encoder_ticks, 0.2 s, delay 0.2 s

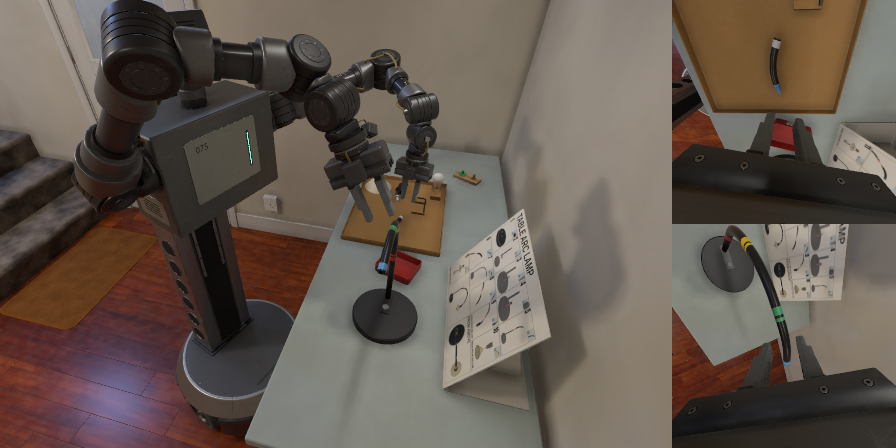R joints 143 0 -122 90 -56 24 -111, 591 -25 446, 48 4 -87, 80 37 46, 34. L joints 116 66 -124 109 -71 13 -132, 449 442 168, 1 -15 -99, 99 11 -1, 27. Torso joints 709. Base. Camera 858 -532 863, -46 64 -62, 81 59 0
3670,2049,664,3071,1413,2317,783,34,3367,2794,641,3288,1241,2194,551,27,709,0,0,2048

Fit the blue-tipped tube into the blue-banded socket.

3671,2049,663,3068,1413,2320,781,34,3243,2848,609,3304,1283,2016,475,27,707,0,0,2048
